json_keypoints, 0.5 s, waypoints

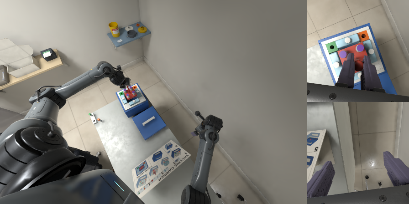R 521 -121 290, 1 3 -100, 97 -24 1, 94. L 466 491 369, 34 24 -91, 59 -81 1, 17. Base. Camera 208 37 1071, 34 26 -91, 61 -80 0
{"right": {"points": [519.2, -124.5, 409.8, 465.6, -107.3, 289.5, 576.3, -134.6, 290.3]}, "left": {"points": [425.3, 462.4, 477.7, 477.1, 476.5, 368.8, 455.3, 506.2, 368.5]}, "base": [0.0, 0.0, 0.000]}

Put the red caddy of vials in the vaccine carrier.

{"right": {"points": [519.3, -124.4, 409.9, 465.7, -107.1, 289.6, 576.3, -134.4, 290.4]}, "left": {"points": [426.3, 461.0, 349.8, 473.4, 483.1, 241.2, 461.4, 499.5, 241.2]}, "base": [0.0, -0.2, 0.000]}
